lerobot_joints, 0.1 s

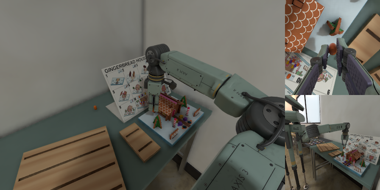R joints 73 109 -81 97 -70 96 145, 693 -183 140, 0 0 -100, -88 48 0, 14. Torso joints 612. Base. Camera 242 -20 539, 80 -19 -57, -23 -97 0
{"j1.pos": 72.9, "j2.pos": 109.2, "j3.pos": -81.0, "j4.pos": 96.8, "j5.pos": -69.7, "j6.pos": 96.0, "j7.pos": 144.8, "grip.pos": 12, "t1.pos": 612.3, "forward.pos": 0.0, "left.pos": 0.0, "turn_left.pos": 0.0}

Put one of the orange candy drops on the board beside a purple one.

{"j1.pos": 77.5, "j2.pos": 108.2, "j3.pos": -80.4, "j4.pos": 94.9, "j5.pos": -70.8, "j6.pos": 97.4, "j7.pos": 142.6, "grip.pos": 8, "t1.pos": 613.1, "forward.pos": 0.0, "left.pos": -0.2, "turn_left.pos": 0.0}
